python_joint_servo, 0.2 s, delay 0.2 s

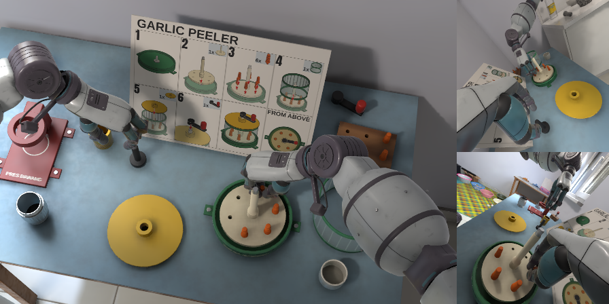R joints 56 61 -68 99 102 -48 -58, 564 -250 65, -3 7 -100, 21 98 6, 0, tips 22 46 153, 30 63 153, 6 66 155. L joints 60 43 -60 104 82 -64 -38, 593 66 155, 0 -1 -100, -7 100 -1, 32, tips 22 -32 153, 30 -84 154, 6 -85 154. Torso joints 544. Camera 33 -260 1387, 42 7 -91, 16 -99 0
right.servo_j([0.973, 1.062, -1.191, 1.730, 1.779, -0.843, -1.020])
right.gripper.move(0.000)
right.move_thumb(0.022, 0.046, 0.153)
right.move_index(0.030, 0.063, 0.153)
right.move_middle(0.006, 0.066, 0.155)
left.servo_j([1.041, 0.747, -1.055, 1.821, 1.435, -1.116, -0.662])
left.gripper.move(0.032)
left.move_thumb(0.022, -0.032, 0.153)
left.move_index(0.030, -0.084, 0.154)
left.move_middle(0.006, -0.085, 0.154)
torso.move(0.544)

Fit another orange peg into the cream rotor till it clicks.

right.servo_j([0.963, 1.044, -1.207, 1.694, 1.789, -0.828, -1.053])
right.move_thumb(0.020, 0.060, 0.148)
right.move_index(0.029, 0.059, 0.152)
right.move_middle(0.007, 0.057, 0.151)
left.servo_j([1.040, 0.744, -1.057, 1.814, 1.436, -1.116, -0.665])
left.move_thumb(0.021, -0.031, 0.153)
